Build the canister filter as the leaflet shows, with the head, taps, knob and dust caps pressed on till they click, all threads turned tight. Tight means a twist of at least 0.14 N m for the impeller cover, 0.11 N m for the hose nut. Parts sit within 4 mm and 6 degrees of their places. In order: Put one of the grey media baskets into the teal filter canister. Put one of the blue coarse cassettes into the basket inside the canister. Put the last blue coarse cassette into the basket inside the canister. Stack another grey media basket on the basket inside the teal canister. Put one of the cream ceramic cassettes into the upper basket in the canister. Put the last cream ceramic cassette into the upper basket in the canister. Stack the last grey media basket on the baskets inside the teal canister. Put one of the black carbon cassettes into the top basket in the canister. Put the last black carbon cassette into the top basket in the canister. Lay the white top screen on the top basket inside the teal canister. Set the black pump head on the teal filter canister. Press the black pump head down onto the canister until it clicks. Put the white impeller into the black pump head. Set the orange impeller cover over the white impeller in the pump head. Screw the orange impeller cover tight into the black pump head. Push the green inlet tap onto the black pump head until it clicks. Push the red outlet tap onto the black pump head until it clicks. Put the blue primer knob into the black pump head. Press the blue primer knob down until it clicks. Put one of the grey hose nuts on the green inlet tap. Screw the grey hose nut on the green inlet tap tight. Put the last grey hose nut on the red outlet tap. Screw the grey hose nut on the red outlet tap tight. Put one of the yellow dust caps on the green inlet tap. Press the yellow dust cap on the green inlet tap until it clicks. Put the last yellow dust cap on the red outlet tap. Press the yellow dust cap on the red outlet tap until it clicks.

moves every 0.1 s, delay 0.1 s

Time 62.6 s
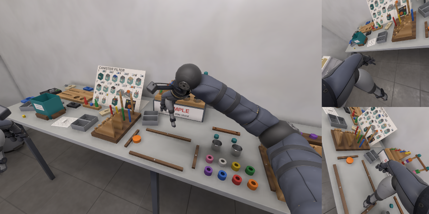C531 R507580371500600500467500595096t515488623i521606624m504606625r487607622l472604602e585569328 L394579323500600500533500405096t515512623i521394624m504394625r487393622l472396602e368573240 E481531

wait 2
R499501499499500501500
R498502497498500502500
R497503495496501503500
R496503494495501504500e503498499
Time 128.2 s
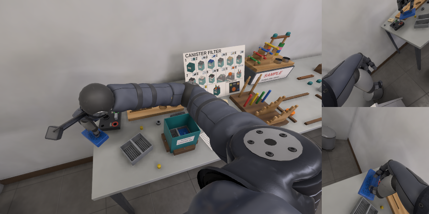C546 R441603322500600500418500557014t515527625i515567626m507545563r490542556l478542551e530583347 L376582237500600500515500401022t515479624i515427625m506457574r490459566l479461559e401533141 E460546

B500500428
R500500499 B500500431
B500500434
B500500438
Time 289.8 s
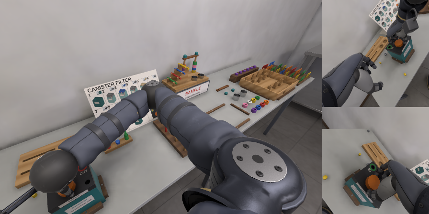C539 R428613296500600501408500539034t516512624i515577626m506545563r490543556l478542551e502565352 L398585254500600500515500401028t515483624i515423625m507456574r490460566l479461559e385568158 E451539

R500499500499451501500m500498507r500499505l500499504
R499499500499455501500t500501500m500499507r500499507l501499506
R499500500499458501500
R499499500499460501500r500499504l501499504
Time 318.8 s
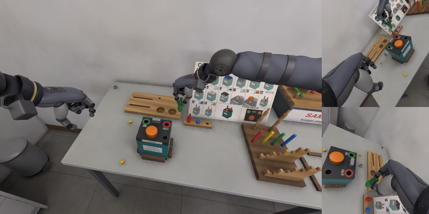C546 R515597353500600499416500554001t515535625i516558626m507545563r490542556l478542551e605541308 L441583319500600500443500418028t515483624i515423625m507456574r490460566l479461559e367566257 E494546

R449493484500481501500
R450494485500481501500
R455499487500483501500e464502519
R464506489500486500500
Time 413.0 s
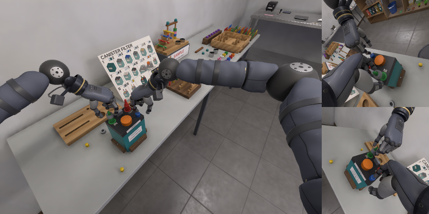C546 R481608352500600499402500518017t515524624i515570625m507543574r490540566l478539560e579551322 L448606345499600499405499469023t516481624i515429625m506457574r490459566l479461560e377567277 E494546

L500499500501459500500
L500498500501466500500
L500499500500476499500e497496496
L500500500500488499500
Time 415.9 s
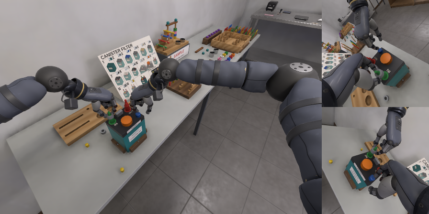C546 R481608351500600499402500518017t515524624i515570625m507543574r490540566l478539560e579551322 L448606346499600500410499456006t519468624i515437625m506456568r490460560l479461554e377567277 E494546

L503500498500520499500t498466484m500500497r500499497l500499498
L503500497499515500500
L503500497499510500500t494467484m500500497r500499498
L502501497t493467484m500499498l500499499
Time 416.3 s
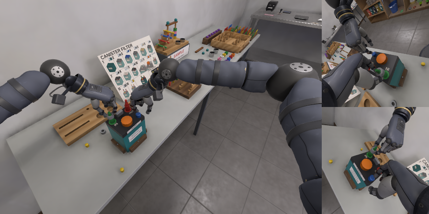C546 R481608351500600499402500518017t515524624i515570625m507543574r490540566l478539560e579551322 L448606347499600500402500480000t519461622i516443623m506456565r490459557l479460552e380568281 E494546

Lt503475487i506525486r500499499
Li505526486m500499499r499499499l500499499
Lt499515504i498487504m500501511r500502510l501502508
L502501491t499520504i498482503e496497496
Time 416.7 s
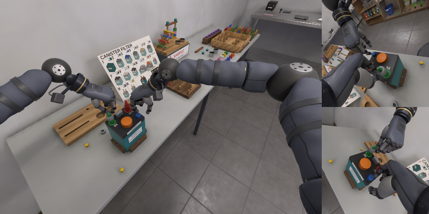C546 R481608351500600499402500518017t515524624i515570625m507543574r490540566l478539560e579551322 L448606347500600500402500482000t517457621i517448623m507455563r490458556l478459551e380568281 E494546

L504501486500499500500
L504502487499494500500i499485501m500500502r500500502l500500502
L501501493500487500500i500493500m500500501
L500500497500474500500
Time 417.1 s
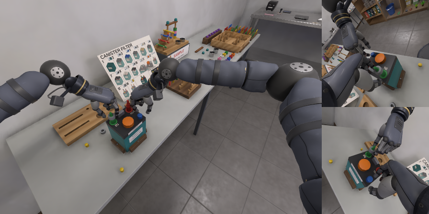C546 R481608351500600499402500518017t515524624i515570625m507543574r490540566l478539560e579551322 L449606343500600500403500476018t515476625i515428625m507457574r490460566l479461559e377567278 E494546

L499500500500461500500i500501500
L500500501500456500500i500503500
L501500500500456500500e497502494
L501499500500458500500e504516501
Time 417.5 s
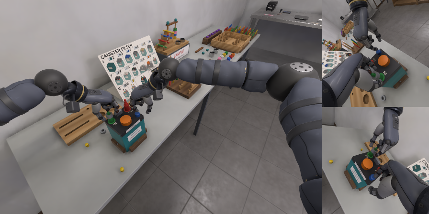C546 R481608352500600499402500518017t515524624i515570625m507543574r490540566l478539560e579551322 L449606343499600500431499427019t515477625i515428625m507457574r490460566l479461559e374566273 E494546

L500499500500463500500
L500500501500471500500
L500500501500484500500i500501500
L500500500500495500500
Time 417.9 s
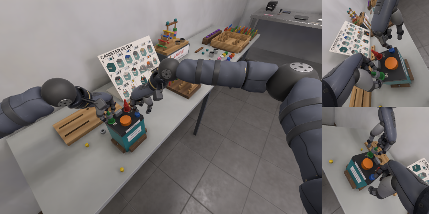C546 R481608352500600499402500518017t515524624i515570625m507543574r490540566l478539560e579551322 L449606343500600500473500404019t515477625i515429625m507457574r490460566l479461559e376570275 E494546

hold
L500500500500500500500
L500500500t500495500
Lt500494500
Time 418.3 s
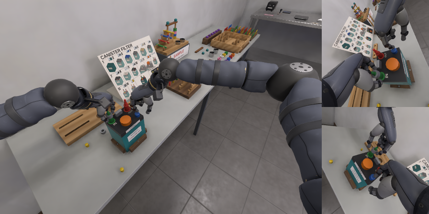C546 R481608352500600499402500518017t515524624i515570625m507543574r490540566l478539560e579551322 L449606344500600500475500403019t515477625i515429625m507457574r490460566l479461559e376570275 E494546

Lt500494500
Lt499494500
Lt499495500
Lt500495500
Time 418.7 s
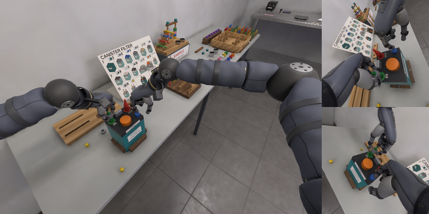C546 R481608352500600499402500518017t515524624i515570625m507543574r490540566l478539560e579551322 L449606343500600500475500403011t515469625i515429625m507457574r490460566l479461559e376570275 E494546

Lt500495500
Lt500494500
Lt501493498i501507499m500500499
Lt501484494i502517496m500500497r500500497l500499498
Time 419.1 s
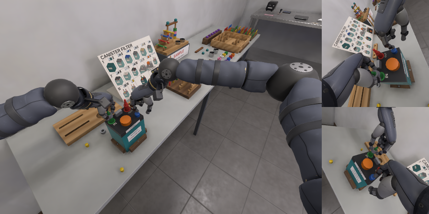C546 R481608352500600500402500518017t515524624i515570625m507543574r490540566l478539560e579551322 L449606343500600500475500403007t515465625i515429625m507457574r490460566l479461559e376570275 E494546

L499500501500501500500t502479490i503523493l501500497
L498500504500508500500t501479491i503523493m500500497r500500497l501500497
L496499506500518500500t501477490i503524492m500500497r500500497l501500498
L495499506501529500500t500472488i504525491m500500497r500500497l500500498
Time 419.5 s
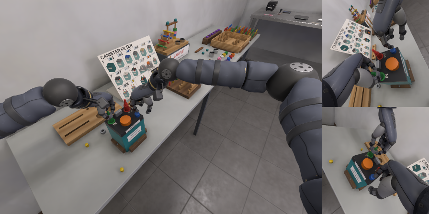C546 R481608352500600500402500518017t515524624i515570625m507543574r490540566l478539560e579551322 L448606344500600499463499407005t519465624i515433625m507457570r490460562l479461556e375570274 E494546

L496500505501538500500t499468485i505528489m500500497r500500497l500500498
L497500504500542500500t498465483i506531487m500500497r500500497l500500498
L498500503500542500500t501475486i505524488m500500497l500499498
L499499503501537499500t501476486m500500497r500499498l500499498
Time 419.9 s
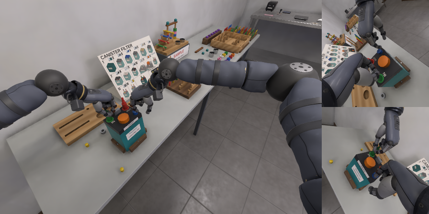C546 R481608352500600500402500518017t515524624i515570625m507543574r490540566l478539560e579551322 L448606345499600499417499444000t520451620i516443622m507457567r490460559l479461553e376570275 E494546

L500499503501531499500t495507504i499495503m499500508r500500507l500500506
L500500503500525499500t494506504i499495503l500501507
L500500503500514500500i499497502
L500501503500505500500i500502501
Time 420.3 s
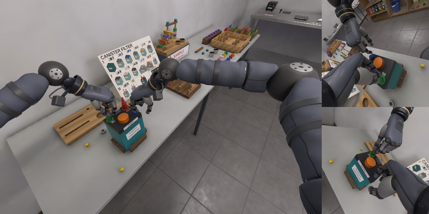C546 R481608352500600500402500518017t515524624i515570625m507543574r490540566l478539560e579551322 L448606346500600500403500476000t520454624i516439625m506457574r491460565l479461559e379571279 E494546

hold
Li501504500
L500501501i501505500
Li501505500
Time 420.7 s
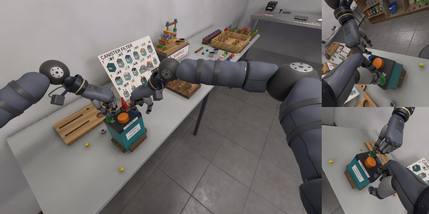C546 R481608352500600500402500518017t515524624i515570625m507543574r490540566l478539560e579551322 L448606346500600500403500477000t520455624i516443626m506457574r491460566l479461560e379571280 E494546

Li500505500
Lt496497499i501508498
Lt498482492i504521491m500500497r500499498l500500498
Lt499471485i506531483r500500497l501500497
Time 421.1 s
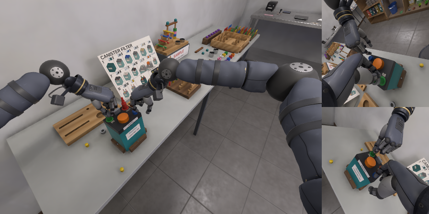C546 R481608352500600500402500518017t515524624i515570625m507543574r490540566l478539560e579551322 L448606346500600500403500477000t520456624i516446626m506457574r490460565l479461559e379571280 E494546

L500501501t498479490i504522489m500500497
L502500500t496489495i502512495m500500497r500500497l501499497
L503500499t494499499i500503499m500500497r500500497
L503500499t494501499i500502499m500500497l500500498
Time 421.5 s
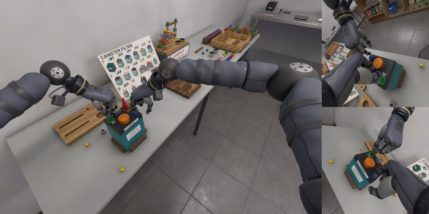C546 R481608352500600500402500518017t515524624i515570625m507543574r490540566l478539560e579551322 L449606345500600500403500477000t522454624i516446626m506456570r491460561l479460555e379571280 E494546

L503501499m500500497r499499497l500500498
L503501498r499499499l500499499
L503500499
L502500499m501500500
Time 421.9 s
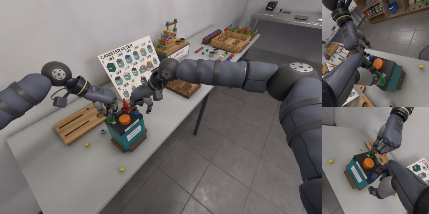C546 R481608352500600500402500518017t515524624i515570625m507543574r490540566l478539560e579551322 L450606344500600500403500477000t521456623i516445625m506456567r490459560l479460554e379572280 E494546

Lt496497499i501504499m500500501l500500501
L501500500t498483492i504518492m500500501r500500501
L501500500t500471483i506530482m500500499r500499500l500500499
L502500500m500500497r500499497l500499498
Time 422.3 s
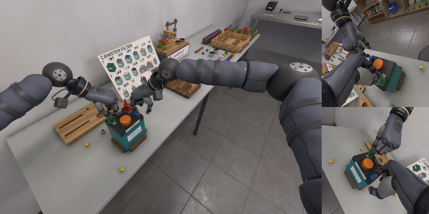C546 R481608352500600500402500518017t515524624i515570625m507543574r490540566l478539560e579551322 L451607343500600500403500477000t522454622i517447625m506456568r490459560l478459555e379572280 E494546

L502499499t497481489i504521489r500499497
L503498498t495491495i502512495m500500497l500499498
L503496498t494501499i500503500m500500497r500499497l500499498
L503492498t493510501i498496502m500500510r500502509l501503507
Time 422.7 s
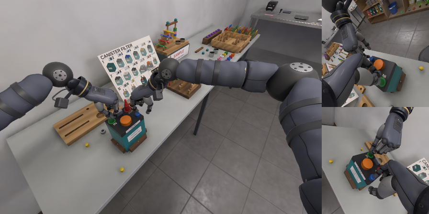C546 R481608351500600499402500518017t515524624i515570625m507543574r490540566l478539560e579551322 L452606343500600500403500477000t522454621i516446625m506456564r490458557l478458552e380572279 E494546

L502489499t495510501r500502509l501503508
L500487500t496509501i499498501m500500509
L499487501t499506501i500501500
L499490501t499505501i500503499
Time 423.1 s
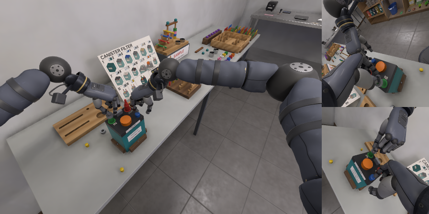C546 R481608351500600499402500518017t515524624i515570625m507543574r490540566l478539560e579551322 L452600343500600500403500477000t517464622i516443627m506457574r490460566l479461560e380570280 E494546

L499494500t499503501i500503499
Lt500496498i502512496m500500499r500500499l500500499
L500500500t502480492i505525488m500500497r500500497l500500498
Lt504468484i508535478l501500497
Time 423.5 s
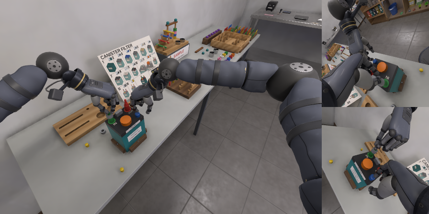C546 R481608352500600499402500518017t515524624i515570625m507543574r490540566l478539560e579551322 L452599343500600500403500477000t517464622i517453624m506457573r490460565l478461559e380569281 E494546

Lm500500497r500500497l501499497
Lt503477489i505523485m500500497r500500497
Lt502485493i504516491m500500497r500500497l501499498
R500495500 L498497501t502490495i503512494l500500498
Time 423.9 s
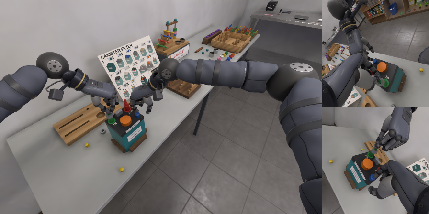C546 R481608352500600499402500518017t515524624i515570625m507543574r490540566l478539560e579551322 L452599343500600500403500477000t516462621i517453623m506456569r490460561l479460556e380569281 E494546

R501484500 L492491504500499500500t500501499i500498500m500500501r500500501l501500501
R508476498500502500500 L483488508500497500500t499516501i498478503m500500504r500499504l500500503
R523475493500505500500 L470492514500496500500t499523502i497468503m500500506r500500504
R538479490500507500500 L462499519500495500500t499519502i498473502r500499503l500500503
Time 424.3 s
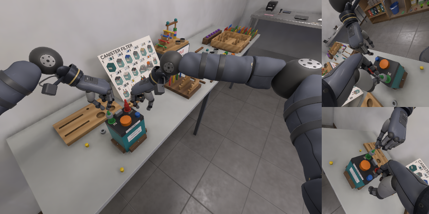C546 R485600350500600500402500521017t515524624i515570625m507543574r490540566l478539560e584547320 L445596347500600500404500474013t515474622i516435626m507457572r490459564l479460557e379568280 E494546

R547485488500509500500e545486478 L460509520500494500500t500510501r500500502
R551490487499511500500 L464521519500495500500t500502501i500497500e496501494
R552493486499511500500 L472534514500496501500t500499501i500501500l500501501e498507495
R552493486500510500500 L480543509500497501500e500514495
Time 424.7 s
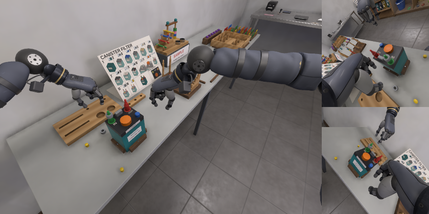C546 R507594345499600500407499536017t515524624i515570625m507543574r490540566l478539560e604543309 L429604355500600500406500466029t515484623i515422626m507457574r490459566l479461559e377569277 E494546

R552493486500510499500 L488548506t500498501e502518496
R552492486499511499500 L493549504501499500500i500501499e503518497
R551492487499511499500 L497550502i500501499e504518497
R551492487500510499500 L499548501t500499500i500501499
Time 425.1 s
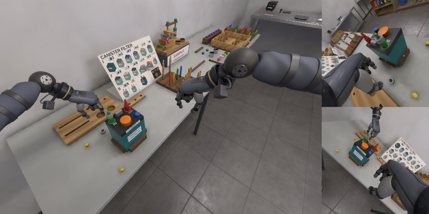C546 R530591339499600500414499551017t515524624i515570625m507543574r490540566l478539560e622544291 L425626357500600500406500465027t515482624i515424626m507457574r490459566l479461560e379577276 E494546

R552493486500510500500 L500544500i500501500
R552493487499510500500 L500538499
R552492487499510499500 L500530499t500499500i500501500
R551492486500511499500 L500521500
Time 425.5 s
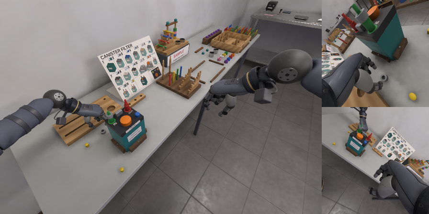C546 R552588333499600500423499564017t515524624i515570625m507543574r490540566l478539560e634549269 L425643356500600500406500465026t515481624i515425626m507457574r490459566l479461560e381584276 E494546

R551493486500511500500 L500510500
R550493487499510500500
R546493488499509499500
R539494490500508499500
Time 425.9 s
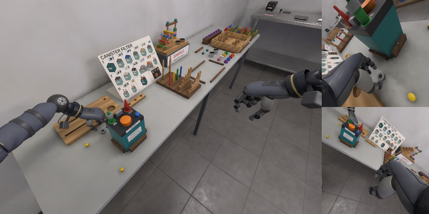C546 R574585327499600500434499575017t515524624i515570625m507543574r490540566l478539560e638555249 L425646357500600500406500465025t515481624i515425625m507457574r490459566l479461560e382585276 E494546

R531495492500507499500e500510476
R522496495500504500500e499509486
R510498498500502500500
hold
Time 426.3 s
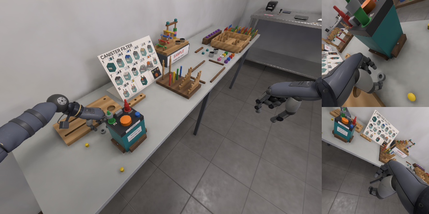C546 R584583325499600500439499580017t515524624i515570625m507543574r490540566l478539560e638558241 L425645357500600500406500465025t515481624i515425625m507457574r490459566l479461560e382585276 E494546

hold
hold
L499508500
L499516500
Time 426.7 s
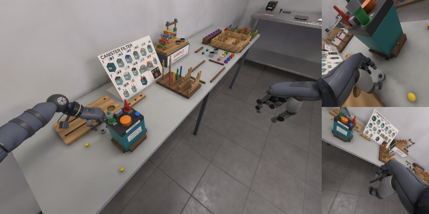C546 R584583325500600500439499580017t515524624i515570625m507543574r490540566l478539560e639558241 L425647357500600500406500465025t515481624i515425625m507457574r490459566l479461560e382586276 E494546

L500516500
R500500500 L500511500
L500506500
hold
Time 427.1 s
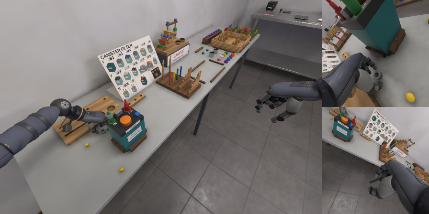C546 R584583325500600500439500580017t515524624i515570625m507543574r490540566l478539560e639558241 L425652356500600500406500465025t515481624i515425625m507457574r490459566l479461560e384588276 E494546

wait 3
Lt500496500i500505500
hold
Lt500496500i500505500
Lt500496500i500505500
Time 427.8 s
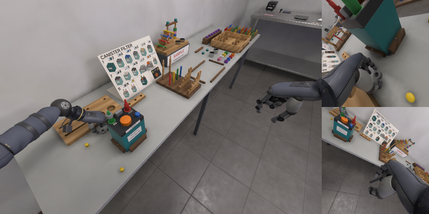C546 R584583325500600500439499580017t515524624i515570625m507543574r490540566l478539560e639558241 L425652357500600500406500465020t515478624i515429625m507457574r490459566l479461560e384588276 E494546

Lt500496500i500505500
Li500505500
Lt500496500i500505500
Lt500496500i500506500
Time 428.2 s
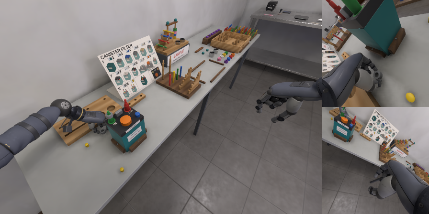C546 R584583325500600500439499580017t515524624i515570625m507543574r490540566l478539560e639558241 L425652357500600500406500465014t515474624i515434626m507457574r490459566l479461560e384588276 E494546

Lt500498499i500503499
Lt500494498i501507497m500500498r500500499l500499498
Lt501489497i502510496m500500497r500500497l501500497
hold
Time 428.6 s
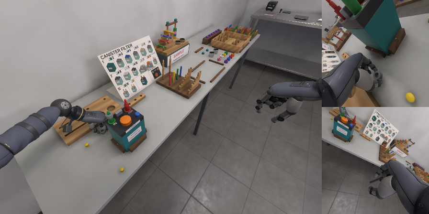C546 R584583325500600500439499580017t515524624i515570625m507543574r490540566l478539560e639558241 L425652357500600500406500465012t515474624i515437625m507456574r490459565l479461559e384588276 E494546

L500494500m500500497r500500497l501500497
L500482500m500500497r500500497
L503471506500495500500m500500497l500500498e494485502
L508465516499488500500m500500497r500500497l500500498
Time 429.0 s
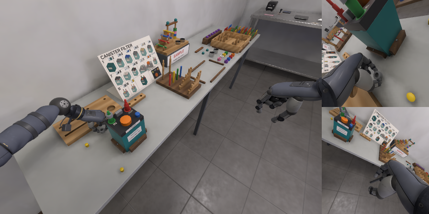C546 R584583325500600500439499580017t515524624i515570625m507543574r490540566l478539560e639558241 L425647357500600500407500464011t516473624i516437625m507456570r490460561l479461555e382585276 E494546

L513464525499481500500
L516466532500476500500m500500497r500499497l500499498
L517467534500474500500
L518467532500473500500m500500497l500499498
